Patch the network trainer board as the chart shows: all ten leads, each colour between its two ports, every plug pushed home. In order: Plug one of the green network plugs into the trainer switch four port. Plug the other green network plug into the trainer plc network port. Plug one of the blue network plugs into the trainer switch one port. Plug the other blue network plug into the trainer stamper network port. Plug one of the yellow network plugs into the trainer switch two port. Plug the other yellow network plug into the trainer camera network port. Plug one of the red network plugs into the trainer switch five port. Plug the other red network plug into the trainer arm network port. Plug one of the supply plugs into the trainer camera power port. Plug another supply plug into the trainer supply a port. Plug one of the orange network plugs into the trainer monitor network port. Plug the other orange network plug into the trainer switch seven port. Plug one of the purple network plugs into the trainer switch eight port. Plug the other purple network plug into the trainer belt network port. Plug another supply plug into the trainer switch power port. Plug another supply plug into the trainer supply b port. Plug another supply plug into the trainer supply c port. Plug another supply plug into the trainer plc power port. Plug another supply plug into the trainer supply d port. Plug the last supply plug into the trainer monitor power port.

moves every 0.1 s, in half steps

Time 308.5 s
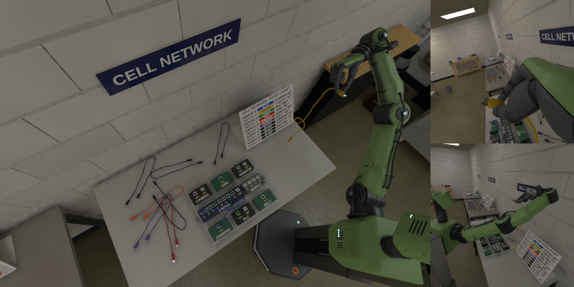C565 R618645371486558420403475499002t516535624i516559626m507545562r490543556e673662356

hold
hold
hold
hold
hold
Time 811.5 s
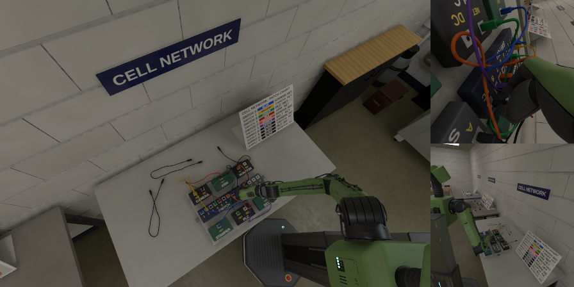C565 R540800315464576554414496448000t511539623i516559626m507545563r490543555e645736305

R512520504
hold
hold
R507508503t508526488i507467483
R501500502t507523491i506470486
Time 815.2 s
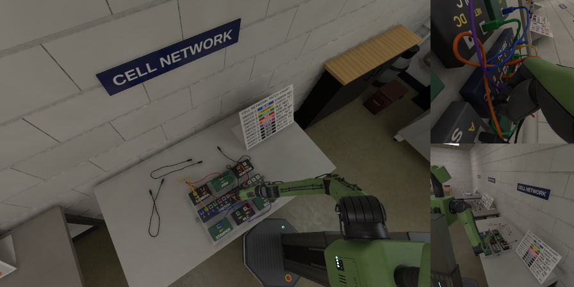C565 R541800314466577554414498449000t513539623i515559627m507545563r490543556e645736305

Rt502493501i500502498m500499506r500499507
Rt503491501i500504498m500499508r500498508
Rt502492501
Rt501496500i500503499m499499504r500499503
Rt500499500i500502500m499500502
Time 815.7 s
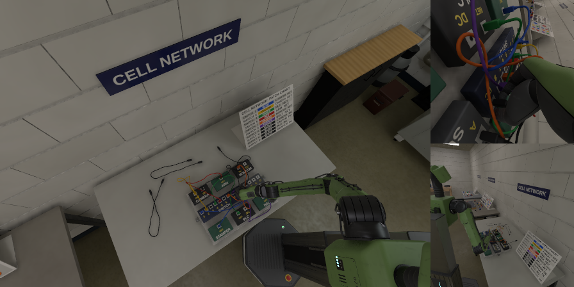C565 R541801315466577555414498449008t515530624i516563624m506544573r490540566e645736305

hold
hold
R503488493i499501501
R508472486499498498500
R510454485
R506440487501500497500i500499500
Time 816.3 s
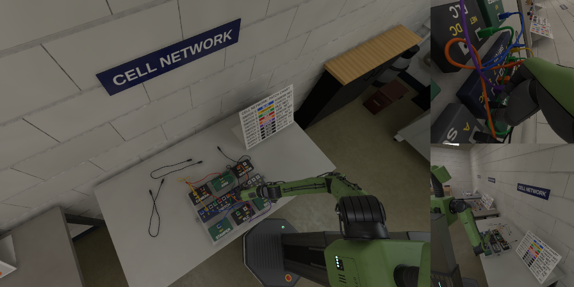C565 R542795312466577554414499448009t515530624i515565626m506544574r490540566e648734307

R504424488
R504414491500504496500t500496500i500503500
R498412501493514497500
R493416511487526498500
R490430518487532501500
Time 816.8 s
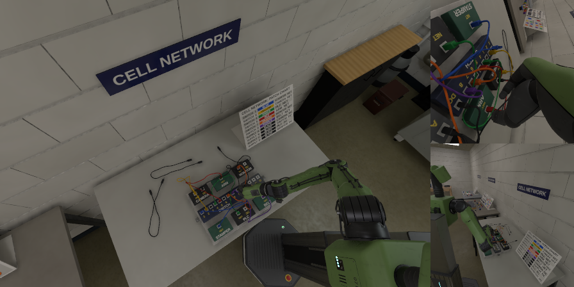C565 R543773312474581553409499457014t515526624i515567626m506544574r490540566e646725321

R487444522486534504500
R487454524487534505500
R486458527487534505500
R490464529488536507500
R491466531488534507500
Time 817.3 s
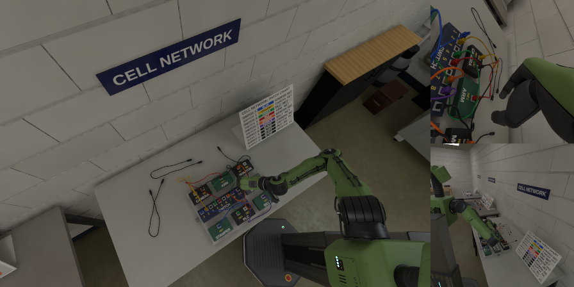C565 R541761318487587548401491489015t515526624i515567626m506544574r490540566e638718330

R492470533489534509500
R491474536489534509500
R492476537492534510500
R493478539492534510500
R496482540493536511500
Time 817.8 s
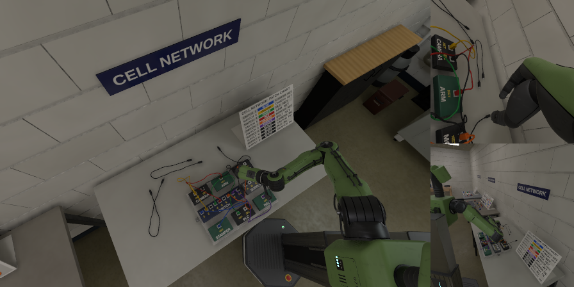C565 R539754328493590543404482522015t515526624i515567626m506544574r490540566e632712337

R497484541491536512500
R499484540492534514500
R500486539494532513500
R500488539494534513500
R501490541494534513500
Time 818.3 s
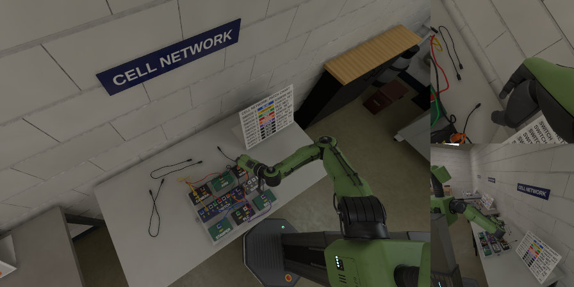C565 R539751338495593537420474554015t515526624i515567626m506544574r490540566e629707340

R504492542495534515500
R506494541495534515500
R506496541495532515500
R507496540496532516500
R507496540497532518500
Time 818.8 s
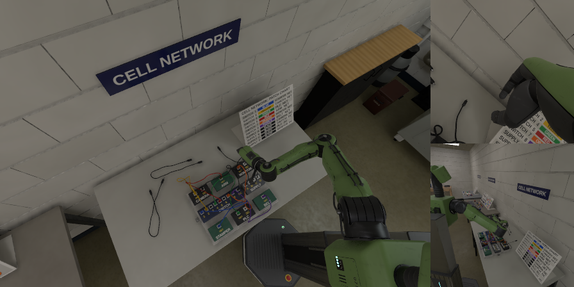C565 R540750349493594534445468577015t515526624i515567626m506544574r490540566e627704342

R507496540497532518500
R510498540497534518500
R509498539497534518500
R511498538499532517500
R514498538499532517500
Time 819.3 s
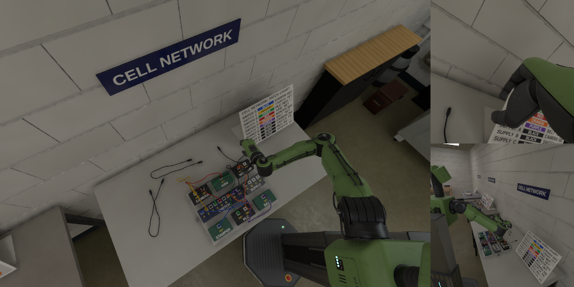C565 R542749360487593534477464590015t515526624i515567626m506544574r490540566e625704342

R514498538500532519500
R513500537500532519500
R513500537501532521500
R513500537501530521500
R514500536502530520500
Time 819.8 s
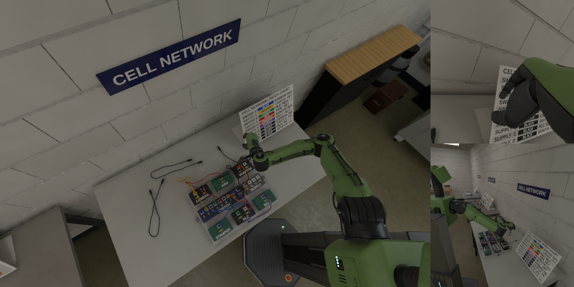C565 R545750371481590539512463592015t515526624i515567626m506544574r490540566e624705342

R514502536502532520500
R514502536502532520500
R515502533502532520500
R515502533503530521500
R517502532503530521500
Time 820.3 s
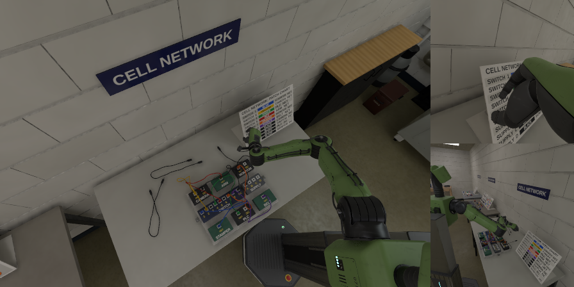C565 R549750380476585546545467583015t515526624i515567626m506544574r490540566e622707341

R517502532503532521500
R516502530503532521500
R516502530505530520500
R516502530504530519500
R516504530505530520500
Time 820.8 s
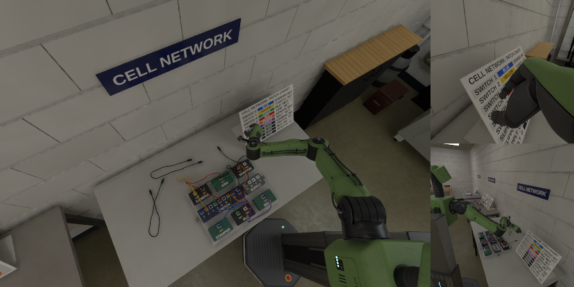C565 R553751389475579557573476565015t515526624i515567626m506544574r490540566e619710340

R515504528505530520500
R515504526505530520500
R517504525505532520500
R518506522507532519500
R516506519506528518500
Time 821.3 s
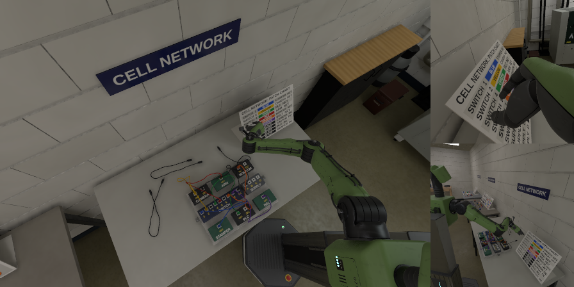C565 R558752397479571567591490539015t515526624i515567626m506544574r490540566e615712338

R512504512504518511500
R505500504
hold
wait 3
R499500498
hold
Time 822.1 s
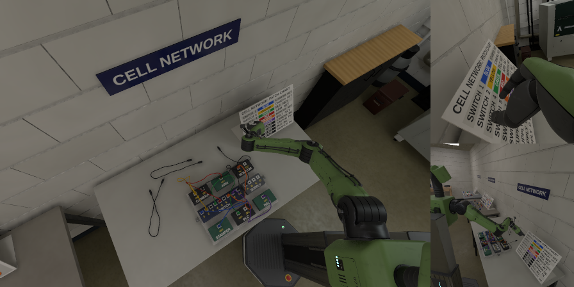C565 R559753399481569570595494532015t515526624i515567626m506544574r490540566e613713337

hold
B500500501
B500500510
B500500527
R498498497 B500500545
R495498496 B500500556
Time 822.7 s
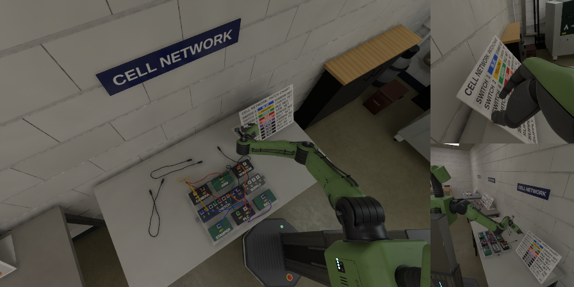C565 R547753393476569568592494539015t515526624i515567626m506544574r490540566e605713336

B500500559
B500500554
B500500541
B500500523
hold
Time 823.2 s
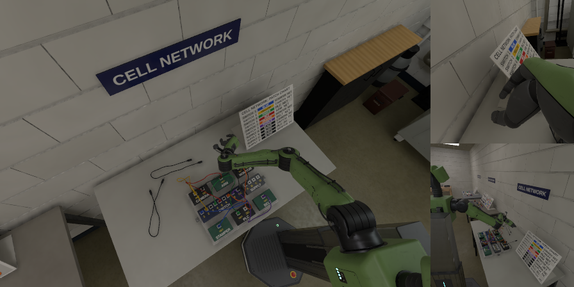C565 R519752375464569563584494554015t515526624i515567626m506544574r490540566e586713329

R503500503
hold
hold
hold
hold
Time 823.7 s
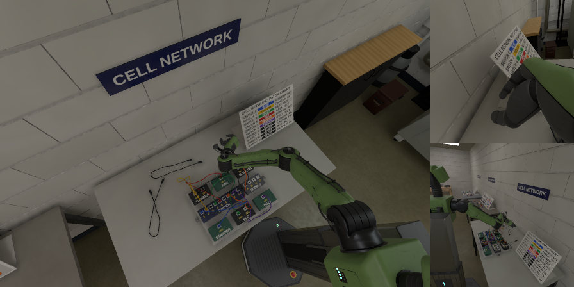C565 R519752376465569563584494554015t515526624i515567626m506544574r490540566e586713329

R500502500
R500510500e500510500
R500520500e500522500
R499532498e500534500
R499540498e500540500
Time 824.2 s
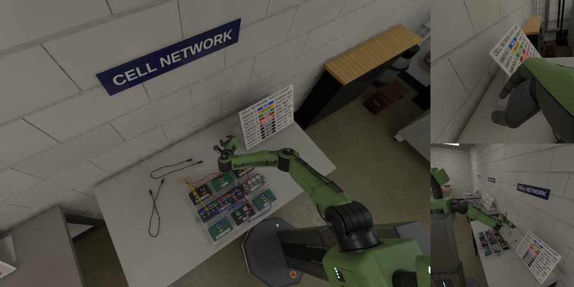C565 R519757376464569563584494554015t515526624i515567626m506544574r490540566e586717329

R500550500e501544498
R500554500e501548498
R500550500e501546498
R499548498e500544500
R499544498e500544500
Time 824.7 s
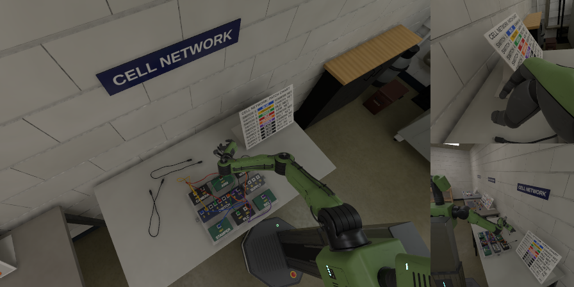C565 R519771376464569563584494554015t515526624i515567626m506544574r490540566e587730329

R499544498e500544500
R498546501e500544500
R498546501e500544500
R499544498e500544500
R499544498e500544500
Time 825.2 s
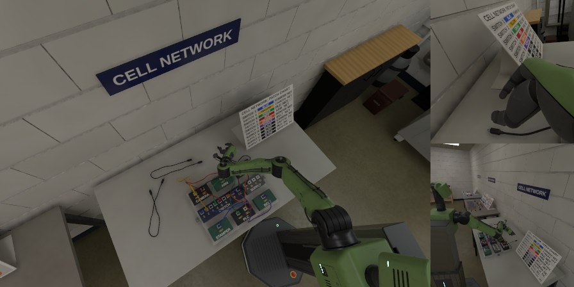C565 R519783376464569563584494554015t515526624i515567626m506544574r490540566e587743329

R500546500e500544500
R500544500e500544500
R499544498e500544500
R498544499e500544500
R498544499e500544500
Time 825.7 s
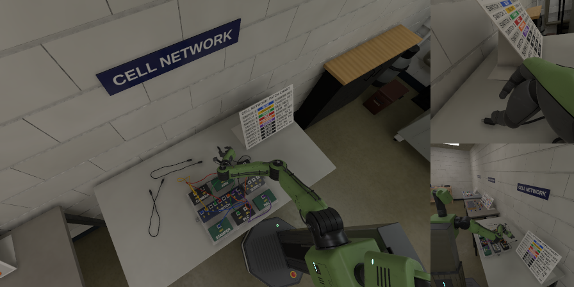C565 R519795376464569563584494554015t515526624i515567626m506544574r490540566e587755329

R500538500e498542501
R500530500e499536502
R499520498e498524501
R499508498
hold
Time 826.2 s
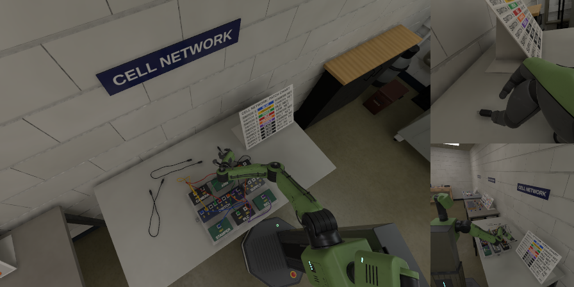C565 R519802376465569563584494554015t515526624i515567626m506544574r490540566e586763329

hold
hold
R495510512498500501500
R488518522497500503500
R487520527497498503500
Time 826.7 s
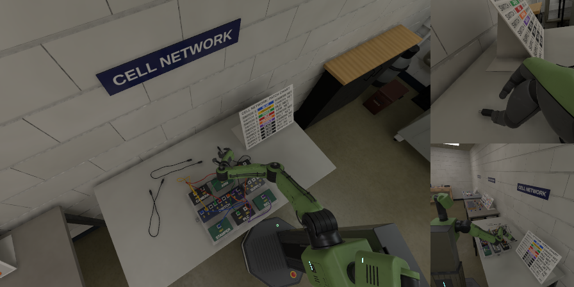C565 R518804378464569562584496554015t515526624i515567626m506544574r490540566e585763329

R490522528497498503500
R491522526497498503500
R491522519496498501500
R494520514496498501500
R495518510496498501500
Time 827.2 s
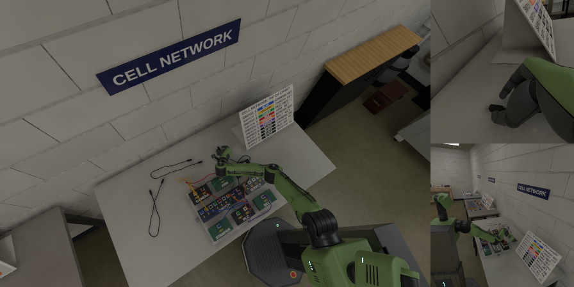C565 R515810384461571559583499556015t515526624i515567626m506544574r490540566e583764327

R497516505496498499500
R499512502
R500506500
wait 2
Rt499500500
Rt499505500i500495500
